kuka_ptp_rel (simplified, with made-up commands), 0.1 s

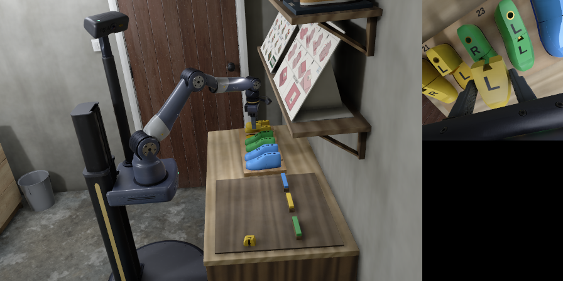R joints -31 55 47 -1 77 44, 579 311 136, 1 -1 -100, -22 -97 1, 53. Torso joints 498. Base. Camera 438 -1531 1005, -5 89 -45, 99 0 -10

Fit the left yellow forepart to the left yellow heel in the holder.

PTP_REL {A1 -1.50, A2 2.39, A3 -4.30, A4 0.07, A5 1.84, A6 -1.32}
GRIP(43.1)
